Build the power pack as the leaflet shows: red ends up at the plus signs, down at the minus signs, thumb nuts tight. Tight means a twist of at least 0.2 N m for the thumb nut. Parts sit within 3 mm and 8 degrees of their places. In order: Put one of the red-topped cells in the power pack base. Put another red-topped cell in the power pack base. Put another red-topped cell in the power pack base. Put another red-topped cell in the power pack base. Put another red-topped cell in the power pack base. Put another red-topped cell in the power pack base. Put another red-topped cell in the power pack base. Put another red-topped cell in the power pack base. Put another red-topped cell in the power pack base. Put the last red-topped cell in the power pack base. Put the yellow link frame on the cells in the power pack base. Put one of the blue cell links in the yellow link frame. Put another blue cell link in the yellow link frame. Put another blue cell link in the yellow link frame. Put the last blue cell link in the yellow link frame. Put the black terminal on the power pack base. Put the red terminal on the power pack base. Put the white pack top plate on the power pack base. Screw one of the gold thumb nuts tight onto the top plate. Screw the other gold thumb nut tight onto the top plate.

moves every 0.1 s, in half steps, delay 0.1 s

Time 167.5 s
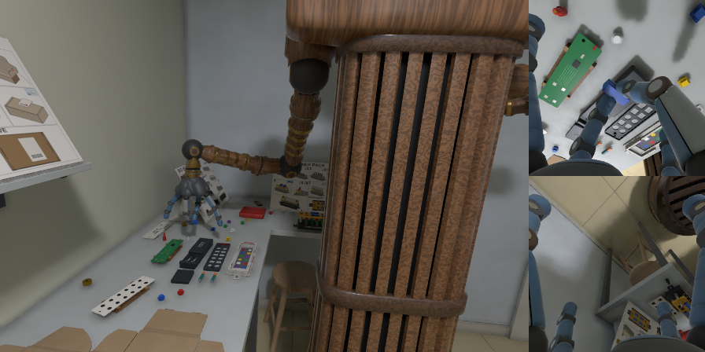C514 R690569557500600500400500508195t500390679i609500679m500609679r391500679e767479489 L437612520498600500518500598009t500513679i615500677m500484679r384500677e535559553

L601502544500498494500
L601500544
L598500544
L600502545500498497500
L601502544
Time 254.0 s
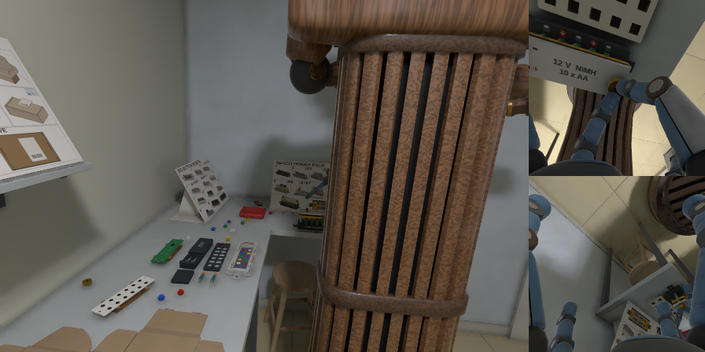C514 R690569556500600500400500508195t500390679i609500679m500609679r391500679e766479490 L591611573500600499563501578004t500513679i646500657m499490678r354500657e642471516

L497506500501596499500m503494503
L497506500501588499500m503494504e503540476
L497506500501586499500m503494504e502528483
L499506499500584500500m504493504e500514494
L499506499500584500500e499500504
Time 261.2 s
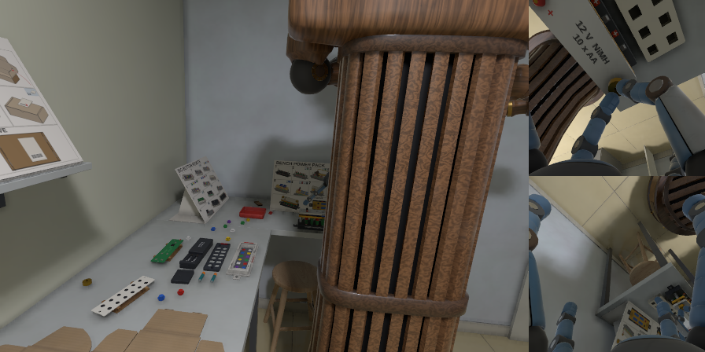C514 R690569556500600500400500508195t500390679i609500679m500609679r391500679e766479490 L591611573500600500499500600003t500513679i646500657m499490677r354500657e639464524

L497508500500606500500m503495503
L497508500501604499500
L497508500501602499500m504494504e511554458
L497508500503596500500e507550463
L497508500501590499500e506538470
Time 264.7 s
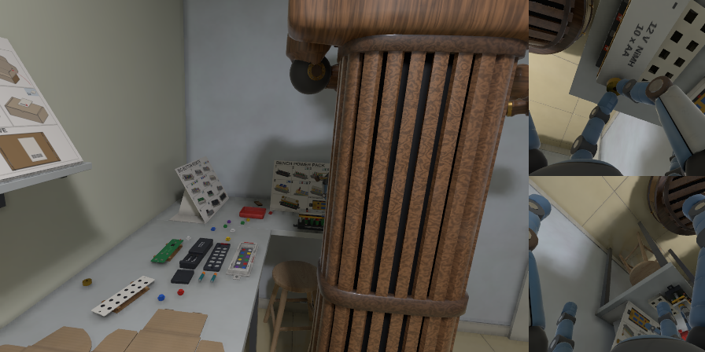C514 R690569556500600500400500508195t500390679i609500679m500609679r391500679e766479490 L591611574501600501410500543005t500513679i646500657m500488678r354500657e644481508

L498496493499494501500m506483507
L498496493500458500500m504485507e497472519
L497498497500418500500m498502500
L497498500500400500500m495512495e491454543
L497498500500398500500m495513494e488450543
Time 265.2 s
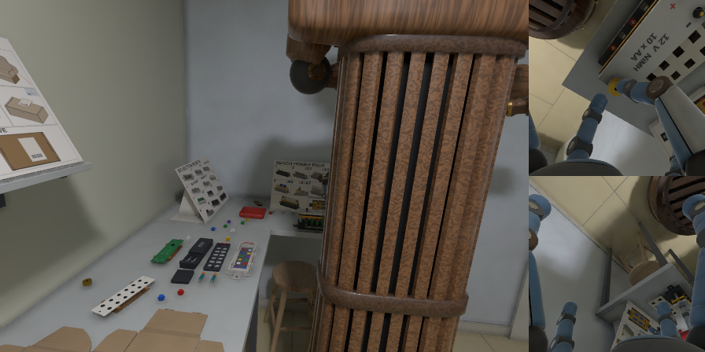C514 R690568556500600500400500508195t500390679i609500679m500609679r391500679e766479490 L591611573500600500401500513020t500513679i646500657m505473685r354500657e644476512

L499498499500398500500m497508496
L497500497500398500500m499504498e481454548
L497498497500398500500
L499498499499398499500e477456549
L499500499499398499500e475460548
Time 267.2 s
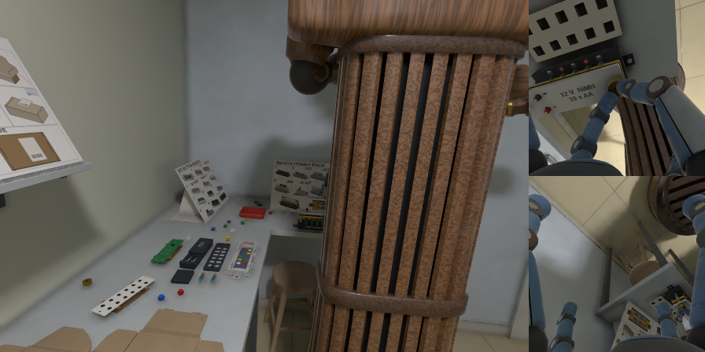C514 R690569556500600500400500508195t500390679i609500679m500609679r391500679e767479490 L591611574500600500589500545007t500513679i646500657m500487679r354500657e632453535

L499500499500406500500e499500504
L499500499500408500500e499500504
L497500497500408500500e500504500
L497500497500406500500e500502500
L497498497500406500500e500502500
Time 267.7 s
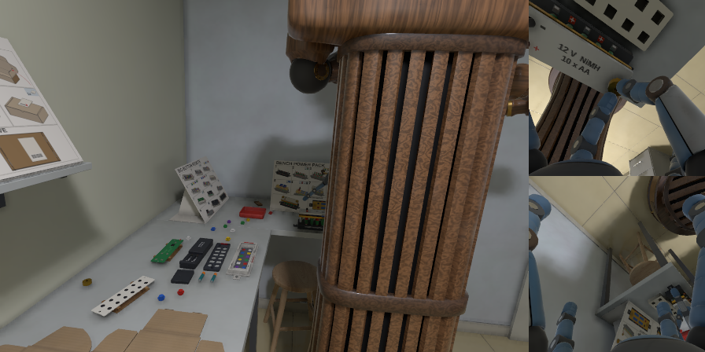C514 R690569557500600500400500508195t500390679i609500679m500609679r391500679e767479490 L591611574500600500522500598007t500513679i646500657m500487679r354500657e632453536

L499498499501408499500e500502500
L497500497501410499500e500504500
L499506499499440499500e504512498
L499512499e514530485
L497512497500526500500e528544461
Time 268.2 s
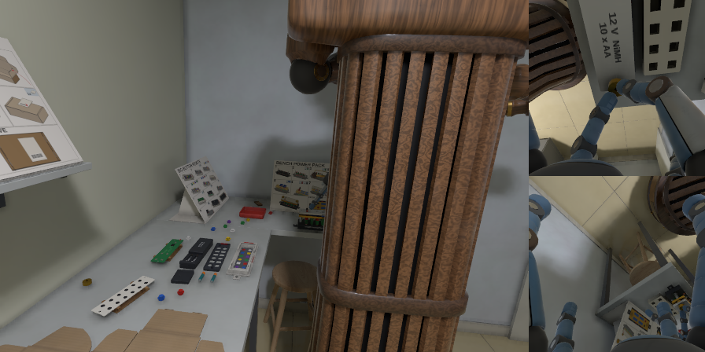C514 R690568556500600500400500508195t500390679i609500679m500609679r391500679e766479490 L591611574500600500445500584006t500513679i646500657m500488678r354500657e632454535

L496510499501564501500
L496510502501586501500t500499500
L496510502503598500500m500497502
L497510500501604499500t500499500
L497510500500606500500m501497503
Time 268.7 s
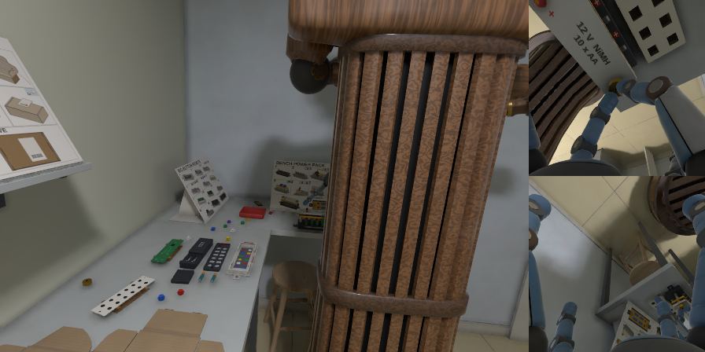C514 R690569556500600500400500508195t500390679i609500679m500609679r391500679e766479490 L591611573500600500499500600005t500513679i646500657m499489677r354500657e639464524

L499510499501606501500m501496503
L499510499503604500500
L499510499501604499500e510556460
L499510499501596499500t500499499m501495503
L499510499501588499500e504540471
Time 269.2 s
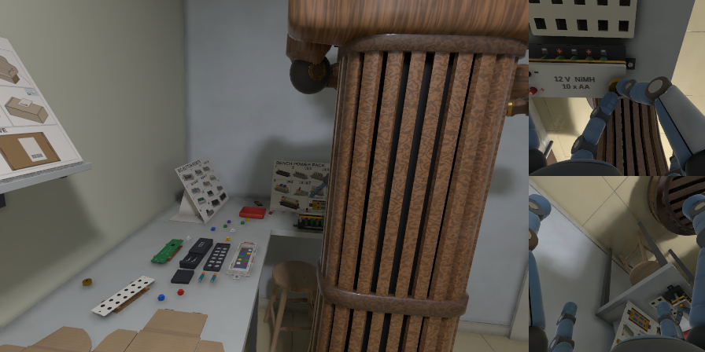C514 R690569556500600500400500508195t500390679i609500679m500609679r391500679e766479490 L590611574499600500582501557004t500513679i646500657m500489678r354500657e644478511

L499510499501586499500m501494504e501520490
L499510499501586499500t500498499e500506500
L500510497499584499500m501493504e499510501
L500510497499584499500e499506504
L500510497500586497500m501492504e499500507
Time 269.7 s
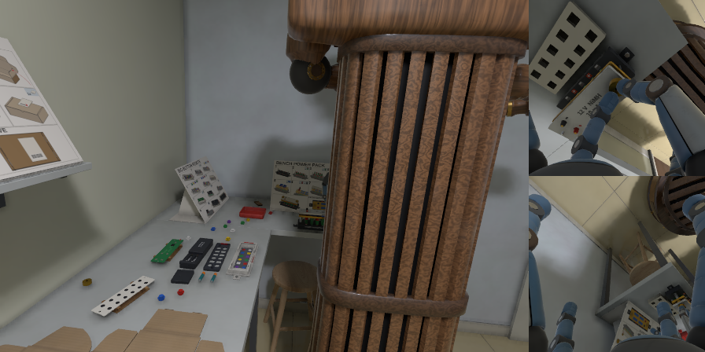C514 R690569556500600500400500508195t500390679i609500679m500609679r391500679e766479490 L590611574499600500598501480004t500513679i646500657m500489678r354500657e645482507

L500510497500586497500m502492505e499506504
L500510497500584500500m502491505e500504500
L498510496500584500500t500498499e500510497
L498510496499584499500e499506504
L498510496499584499500m502490505e496502513
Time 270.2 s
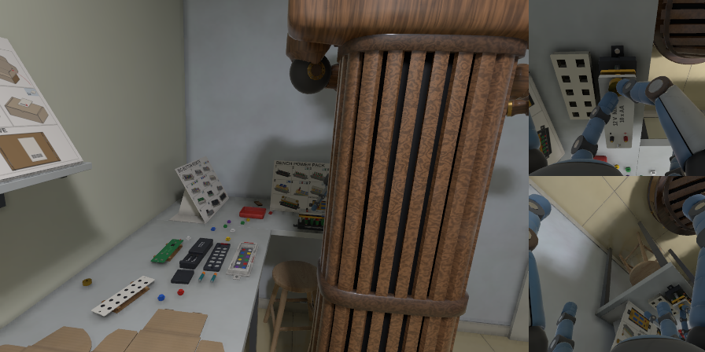C514 R690568556500600500400500508195t500390679i609500679m500609679r391500679e766479490 L591611574499600501554501416004t500513679i646500657m500489678r354500657e645482507

L500512497499586499500t500498499e497510506
L498510496497586500500e499506504
L498510496497584500500m501489505e498504509
L498512496499584499500m501489505e499508504
L498512496500584500500m501489506e499508501
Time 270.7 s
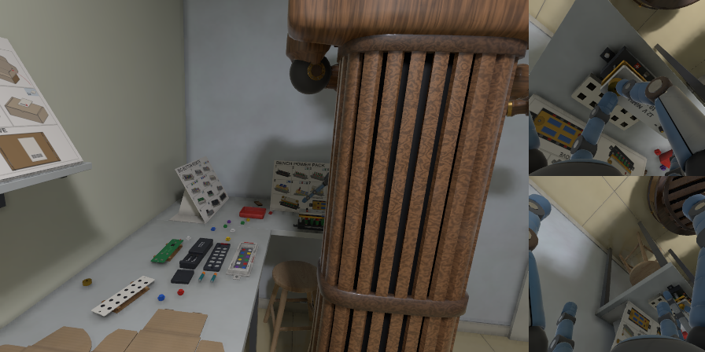C514 R690569556500600500400500508195t500390679i609500679m500609679r391500679e766479490 L591611574500600501478500402004t500513679i646500657m500488678r354500657e645482508

L497510497500586500500e499510501
L497510497499586501500e497508506
L497512497499584501500m501488506e498502509
L498512496499584501500m501488506e499508501
L497512497499584501500e499510501
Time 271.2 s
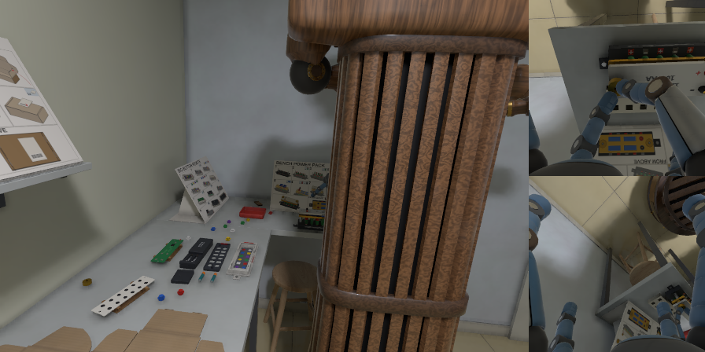C514 R690568556500600500400500508195t500390679i609500679m500609679r391500679e766479490 L591611574500600501415501447004t500513679i646500657m500489678r354500657e644482508

L496512496499586501500m501487507e499506504
L496512496499586501500e499510501
L496512496499584501500t500498500e499510501
L496512496499578501500m500486507e499510501
L496512496501550501500m500486506e500508497
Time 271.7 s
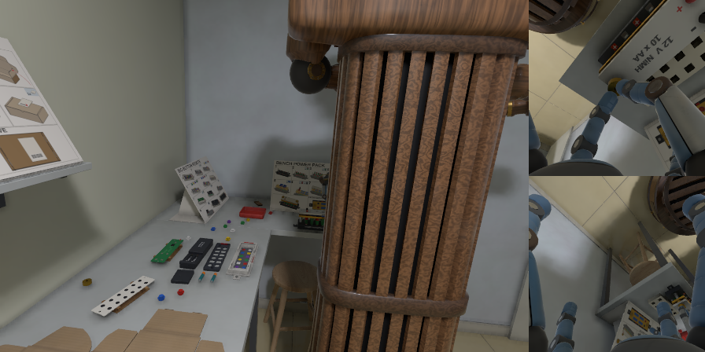C514 R690569556500600500400500508195t500390679i609500679m500609679r391500679e766479490 L591611574501600500403501523004t500512679i646500657m500489679r354500657e644482508

Lt500499499
hold
L497512497499502501500t500500499m500486506
hold
hold
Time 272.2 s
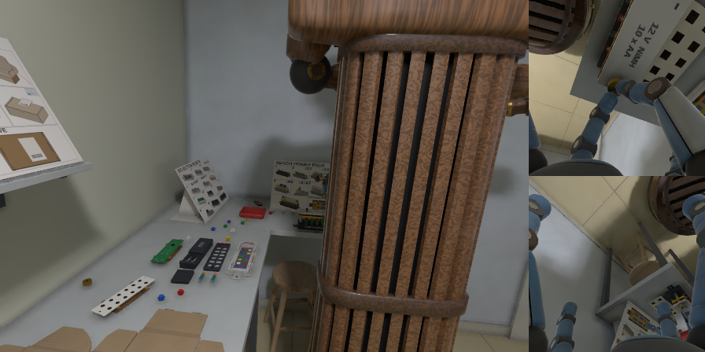C514 R690569556500600500400500508195t500390679i609500679m500609679r391500679e766479490 L591611574501600500410500543004t500512679i646500657m500488678r354500657e644482508

L496504496
L496496496501494501500m500485507
L498496496500458500500t500501501
L500500497500418500500m501489505e494458533
L499498499500400500500m500507497e489446547
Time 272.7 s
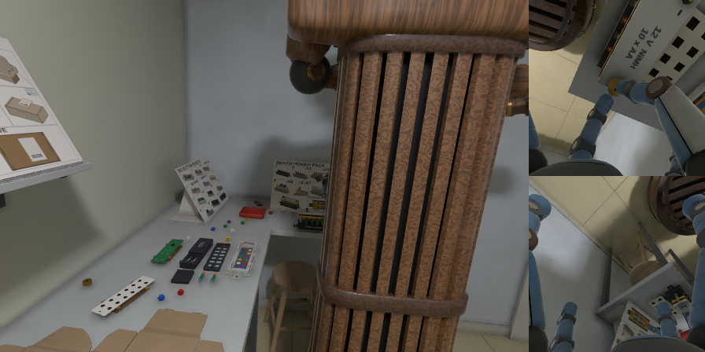C514 R690569557500600500400500508195t500390679i609500679m500609679r391500679e766479490 L590611573500600500405500531016t500512678i646500657m500476684r354500657e644480509

L499498499500398500500m500512495
L497498497500398500500m500511495e484450547
L497500497500398500500
L499500499500398500500
L499500499499398499500e477458549
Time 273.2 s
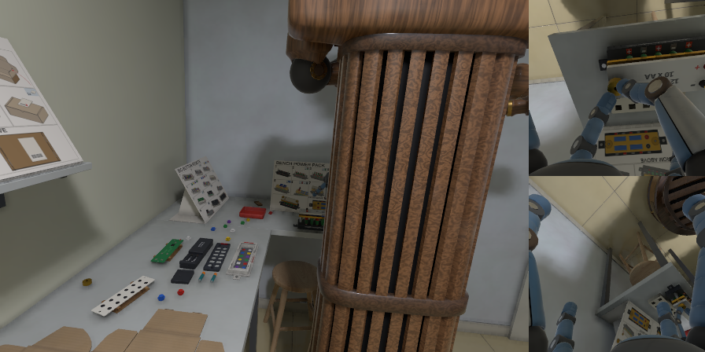C514 R690568557500600500400500508195t500390679i609500679m500609679r391500679e766479490 L591611574500600501421500439007t500513679i646500657m500486680r354500657e641466521

L499498499499398499500
L497498500500398500500e472458548
L497498497500400500500
L497500497499404499500
L497500497499408499500e485488522
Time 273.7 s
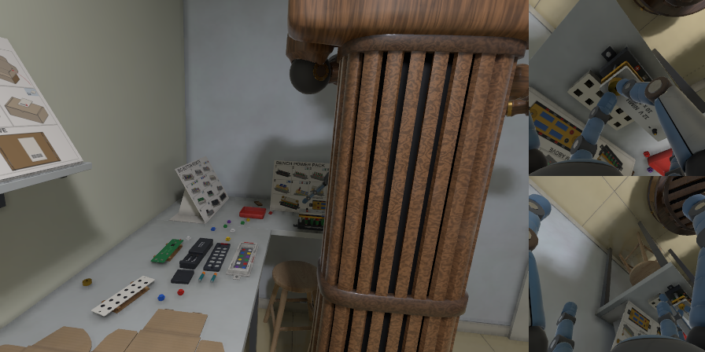C514 R690568557500600500400500508195t500390679i609500679m500609679r391500679e767479490 L591611574500600501506501400007t500513679i646500657m500487679r354500657e634455533

L499498499500408500500e495494509
L498500496500408500500e500502500
L499500499500406500500e501504499
L497500497500406500500e500504500
L499498499500408500500e500500500
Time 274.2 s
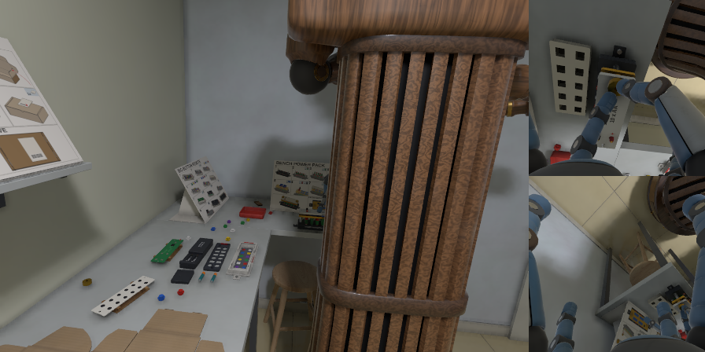C514 R690569556500600500400500508195t500390679i609500679m500609679r391500679e767479490 L591611574500600500582500442006t500513679i646500657m501487679r354500657e632453535

L497500497500408500500e500502500
L497500497501406499500e499500504
L497500497501406499500e499502504
L497500497500408500500e500504500
L499500499500408500500e500502500
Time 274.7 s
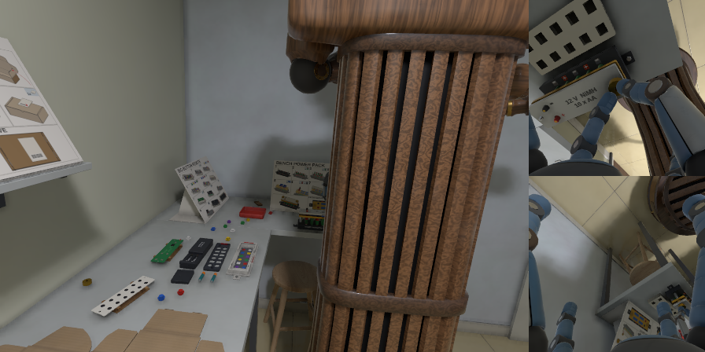C514 R690568557500600500400500508195t500390679i609500679m500609679r391500679e767479490 L591611574500600500596500528006t500513679i646500657m500487679r354500657e632453536

L499498499500408500500e500502500
L499500499500408500500e501504499
L497500497500406500500e500504500
L497498497501406499500e500502500
L497500497501408499500e500504500
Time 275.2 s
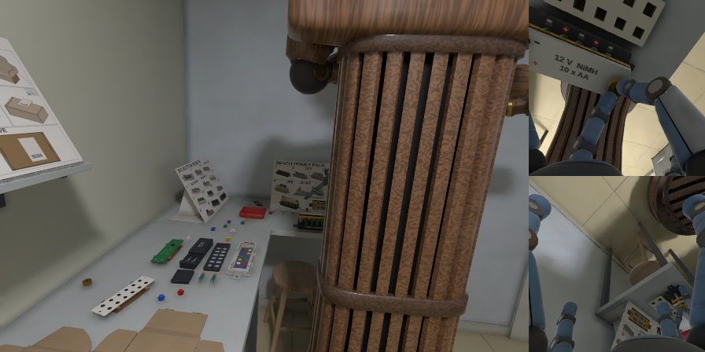C514 R690569557500600500400500508195t500390679i609500679m500609679r391500679e767479490 L591611574500600500547500588006t500513679i646500657m501487679r354500657e632453535

L499500499500408500500e500502500
L499500499500406500500e499498504
L499500499500410500500e499500504
L497506497500440500500e505516494
L497512497e513530482
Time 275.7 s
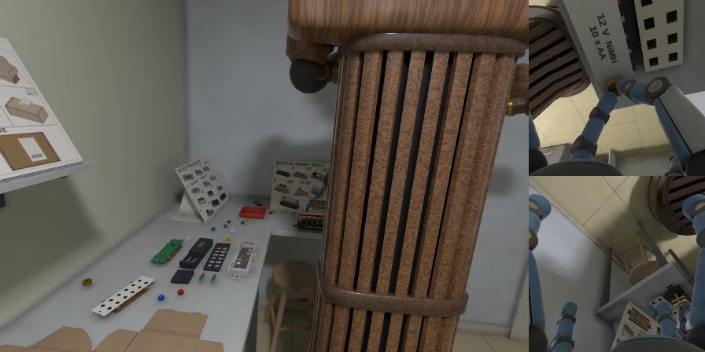C514 R690568557500600500400500508195t500390679i609500679m500609679r391500679e767479490 L591611574500600500453500588006t500513679i646500657m500487679r354500657e632453536

L497512500500526500500m499499501e527546462
L497512500500566500500
L497512500500588500500m499497502
L497512500501598499500
L497512500503602500500t500500499
